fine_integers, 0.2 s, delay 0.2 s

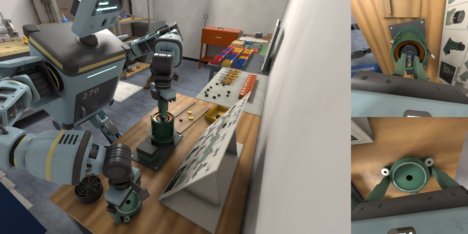R 562 -325 13, 1 0 -100, 11 -99 0, 107. L 500 -4 170, 0 -2 -100, 92 -38 0, 19. Base. Camera 821 -518 579, -37 73 -58, 88 47 4
56200,-32464,1312,-31321,-1751,-91,10677,50027,-447,17004,26008,17415,-186,1852,0,0,0

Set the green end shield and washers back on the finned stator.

56160,-32461,1333,-31320,-1751,-101,8077,49948,-428,17269,26012,17413,-206,3152,-24,15,0
